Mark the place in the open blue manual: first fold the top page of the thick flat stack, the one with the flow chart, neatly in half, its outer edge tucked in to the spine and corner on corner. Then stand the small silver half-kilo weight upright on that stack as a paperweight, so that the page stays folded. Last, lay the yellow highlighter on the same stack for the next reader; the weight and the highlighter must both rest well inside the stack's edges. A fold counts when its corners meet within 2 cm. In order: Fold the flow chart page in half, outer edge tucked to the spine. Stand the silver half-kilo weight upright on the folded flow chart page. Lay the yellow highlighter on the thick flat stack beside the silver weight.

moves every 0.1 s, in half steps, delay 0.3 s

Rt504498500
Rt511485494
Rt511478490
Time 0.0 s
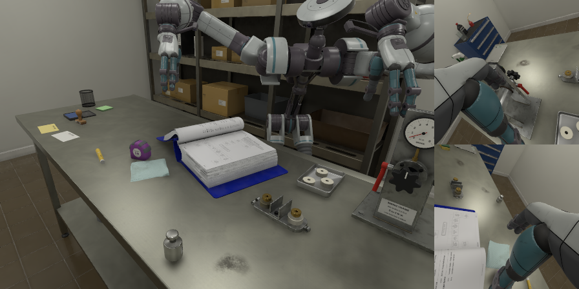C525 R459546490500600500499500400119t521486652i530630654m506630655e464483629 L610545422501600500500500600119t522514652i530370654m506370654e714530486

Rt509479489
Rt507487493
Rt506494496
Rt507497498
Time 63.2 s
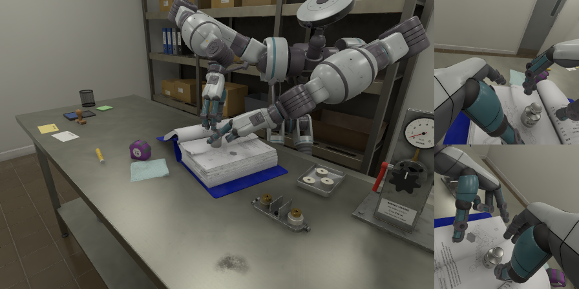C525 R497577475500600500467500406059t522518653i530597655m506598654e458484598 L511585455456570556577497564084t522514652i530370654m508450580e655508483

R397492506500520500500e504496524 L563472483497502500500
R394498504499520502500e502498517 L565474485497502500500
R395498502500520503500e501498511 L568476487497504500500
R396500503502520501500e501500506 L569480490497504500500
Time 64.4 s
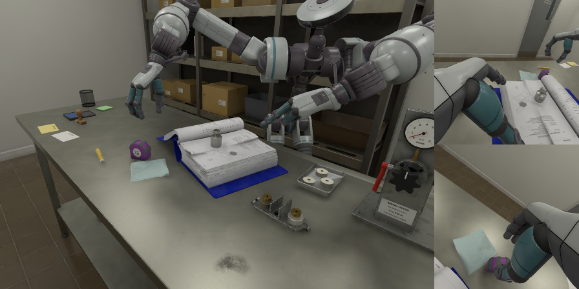C525 R436571477501600500434501425059t522518653i530597655m506598654e460483608 L553568445457573553579503561084t522514652i530370654m508450580e691496488

R408554505499514502500e483534477 L535490497
R407554506500514503500 L518496499500502500500
R407554506502516501500 L507498498
R411550504499514502500
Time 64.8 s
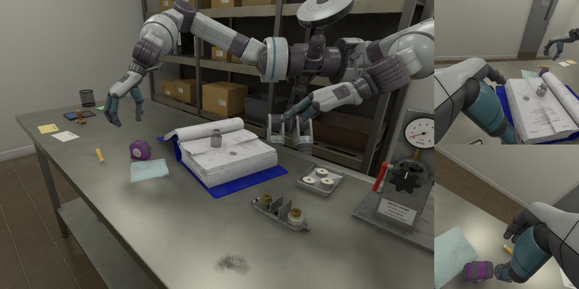C525 R416580478501600500426501433059t522518653i530597655m506598654e456490604 L566564444457574551580505560084t522514652i530370654m508450580e701494491

R418548505499512502500
R434540504500510503500
R452528503500508503500
R473516499
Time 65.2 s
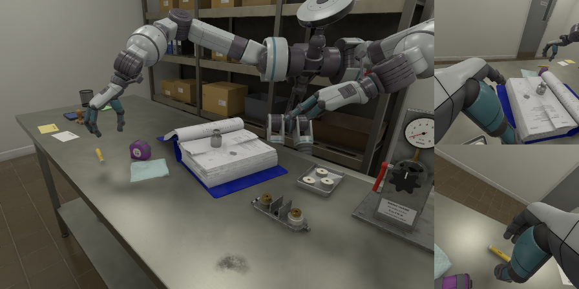C525 R396590479501600500419501442059t522518653i530597655m506598654e452499599 L568564443457574552580505559084t522514652i530370654m508450580e703494492

R490506500499502502500 L503500500
hold
hold
R500520500t500501500i500499500
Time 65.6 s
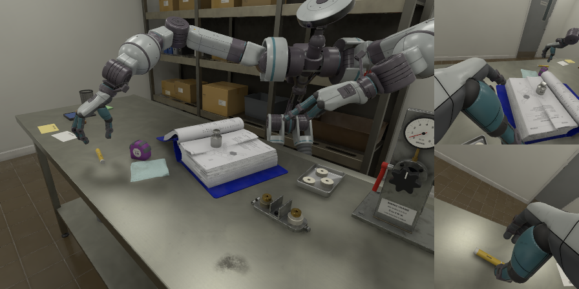C525 R385597480501600500416501446059t522518653i530597655m506598654e449507596 L568564444458574552580505559084t522514652i530370654m508450580e703494491

R499540502500502500500t500505500i500495500m500496500
R498554503t500508500i500492500m500492500
R496550502t500510500i500494500m500490500 L498500499
R498542503t499504500i500494500m500495500
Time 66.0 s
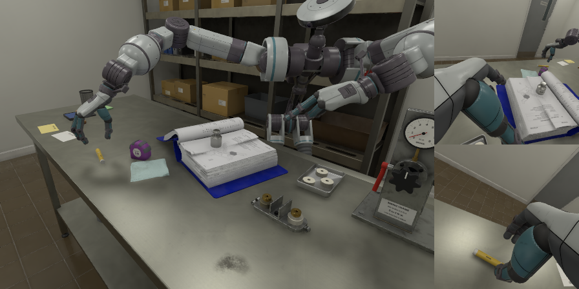C525 R385598480500600500415500447059t522518653i530597655m506598654e449507596 L569564444457574552580505559084t522514652i530370654m508450580e703494491

R500532503500502500500t499503500i500495500m500496500
R500526500t500499500i500499500m499500500
R500526500t500504499i500497499m500498500
R500526500t500501500i500499500
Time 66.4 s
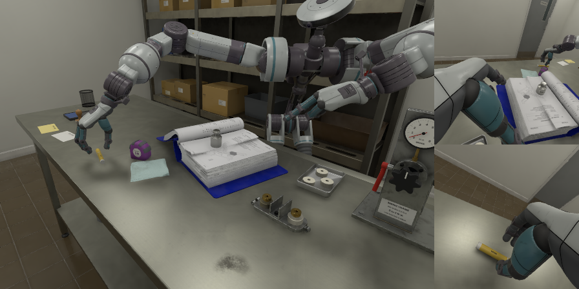C525 R384609481501600500415500447041t522527653i530589655m506588654e448512595 L568564443458574552580505559084t522514652i530370654m508450580e703494491

R500522500t500501500i500498500m500499500
R500512500t500505499i500496499m500498499
Rt500501500i500501500m500499500
Rt500503500i500498500
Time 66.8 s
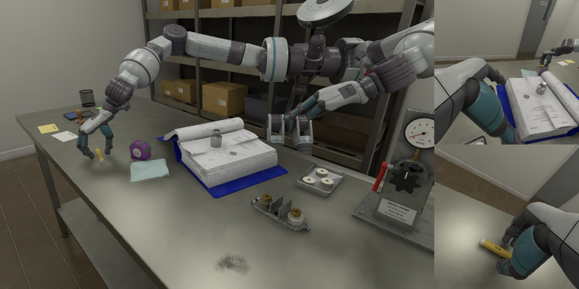C525 R384614481501600500415500448037t521529653i530586654m506587654e447516594 L568564443457574552580505559084t522514652i530370654m508450580e703494491

Rt500504500m500499500
Rt501505500i500497500m500498500
Rt501509498i500494499m500496499
Rt501510498i500493498m500496499
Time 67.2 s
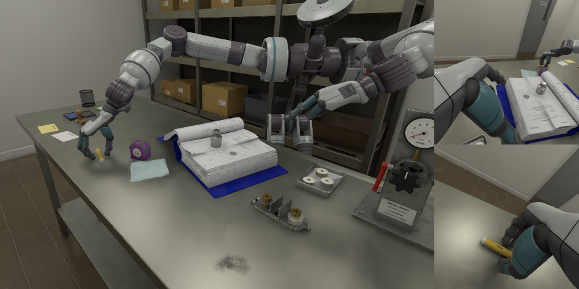C525 R384615481500600500415500448034t521531653i530584654m506585654e447516594 L569564444457574552580505559084t522514652i530370654m508450580e703494491

Ri500494498m500496499
Rt500505499i500496499
Rm500498500
Ri500498500m500498500
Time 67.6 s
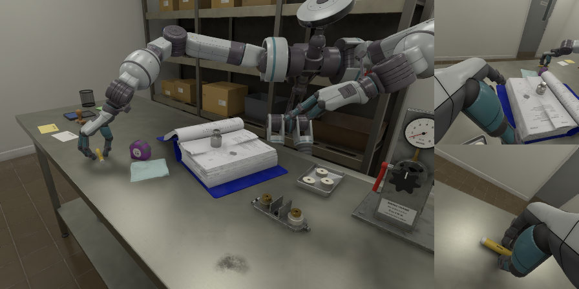C525 R384615481500600500415500448021t522539652i530578653m506582653e447516594 L568564444457574552580505559084t522514652i530370654m508450580e703494491

Rt500505499i500496500m500498500
Rt500507498i500495499m500498499
R500500500m500498500
R500500500t501508498i500493498m500497499
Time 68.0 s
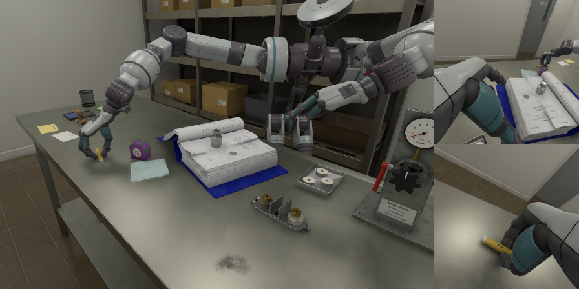C525 R384615481501600500415500448015t522542651i530575653m506579653e447516594 L568564444457574552580505559084t522514652i530370654m508450580e703494491

Rm500497500
R500496500
R500490500t502508498i500493498m500497500
R500472500t502509498
